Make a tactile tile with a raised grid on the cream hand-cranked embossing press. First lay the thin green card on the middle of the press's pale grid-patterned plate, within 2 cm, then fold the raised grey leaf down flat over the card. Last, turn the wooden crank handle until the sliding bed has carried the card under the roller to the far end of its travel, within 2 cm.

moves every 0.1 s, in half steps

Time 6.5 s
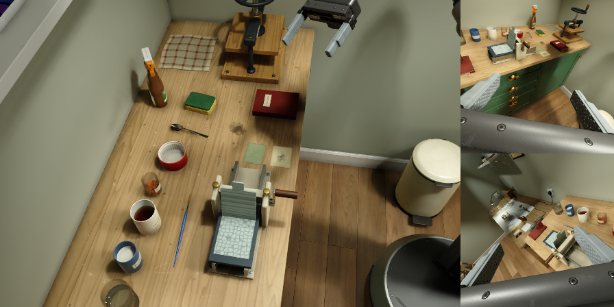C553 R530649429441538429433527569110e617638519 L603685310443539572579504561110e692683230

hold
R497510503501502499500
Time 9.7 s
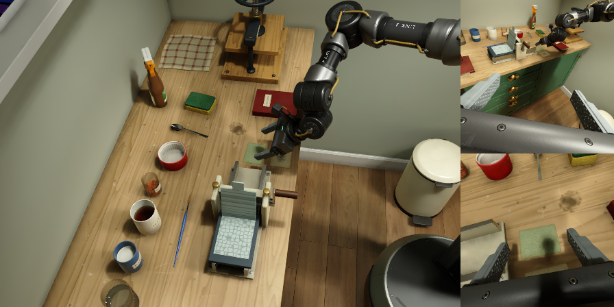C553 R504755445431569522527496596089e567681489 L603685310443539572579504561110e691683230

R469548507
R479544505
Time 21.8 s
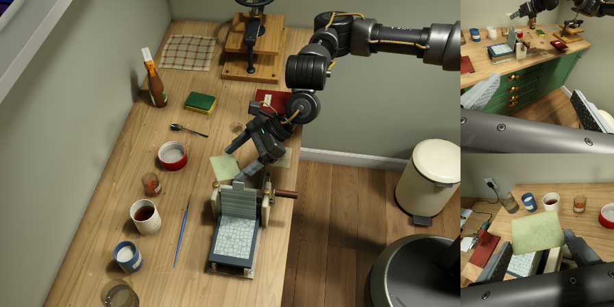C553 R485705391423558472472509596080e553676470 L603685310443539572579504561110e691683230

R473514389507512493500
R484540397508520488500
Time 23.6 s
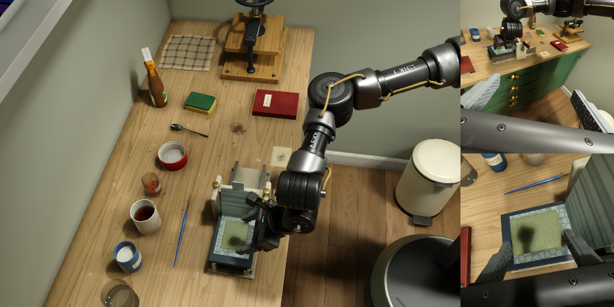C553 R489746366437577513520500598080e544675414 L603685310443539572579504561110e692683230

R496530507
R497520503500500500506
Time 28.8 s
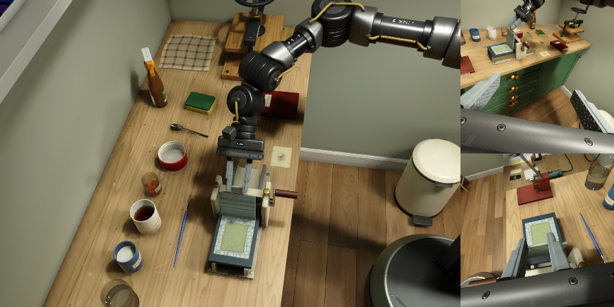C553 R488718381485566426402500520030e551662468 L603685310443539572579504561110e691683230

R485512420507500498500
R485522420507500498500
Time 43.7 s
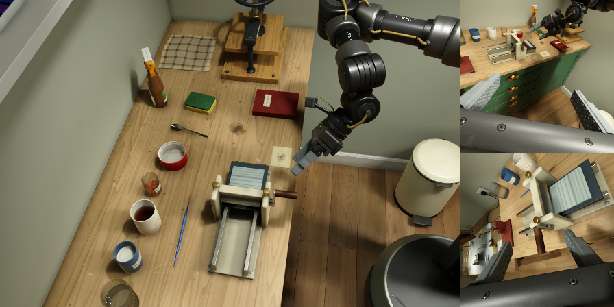C553 R526716399431565467516557581080e557667480 L603685310443539572579504561110e691683230

R525474518e497464503
hold
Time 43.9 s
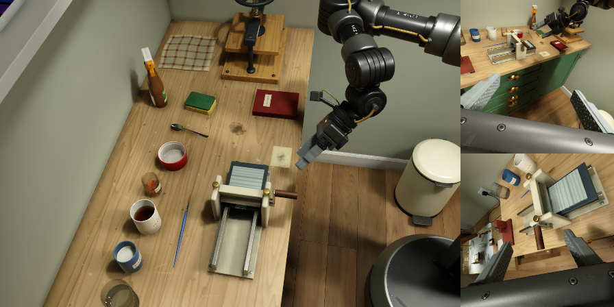C553 R528713400431565467516557581080e557663480 L603685310443539572579504561110e691683230

hold
R499500501
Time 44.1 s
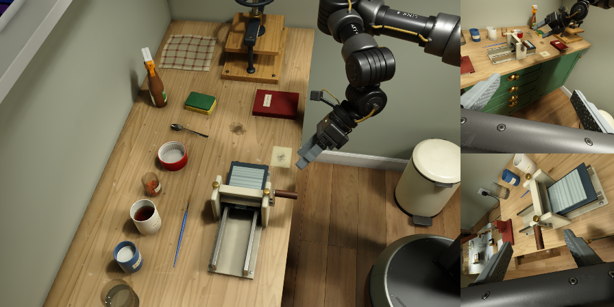C553 R528714400431565468516557581080e557663480 L603685310443539572579504561110e692683230

hold
hold
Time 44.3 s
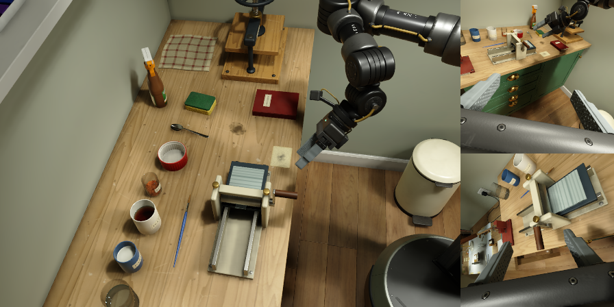C553 R528713400432565468516557581080e557663480 L603685310443539572579504561110e691683230

hold
hold
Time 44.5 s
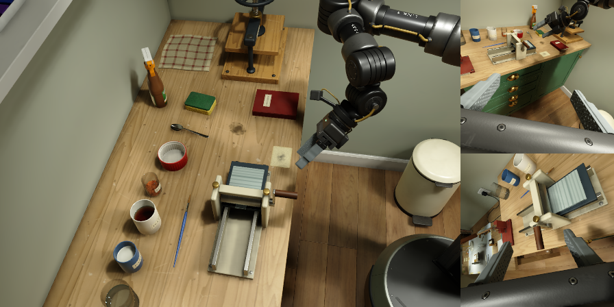C553 R528713400431565468516557581080e557663480 L603685310443539572579504561110e691683230

hold
hold
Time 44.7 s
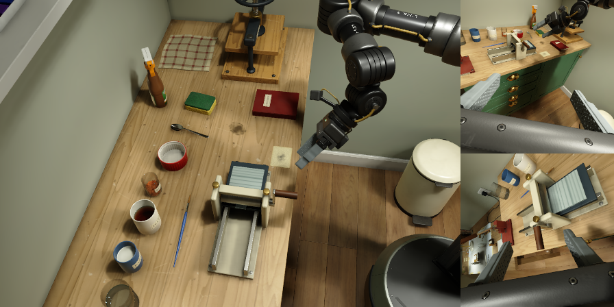C553 R528713400432565468516557581080e557663480 L603685310443539572579504561110e692683230

hold
hold
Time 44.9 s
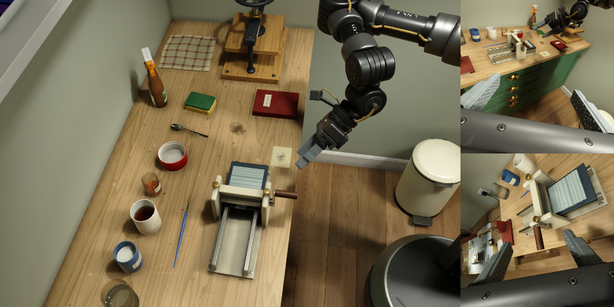C553 R528713400432565468516557581080e557663480 L603685310443539572579504561110e692683230

hold
hold
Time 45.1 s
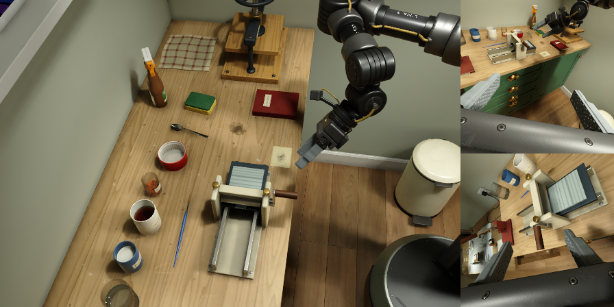C553 R528713400432565468516557581080e557663480 L603685310443539572579504561110e692683230

done
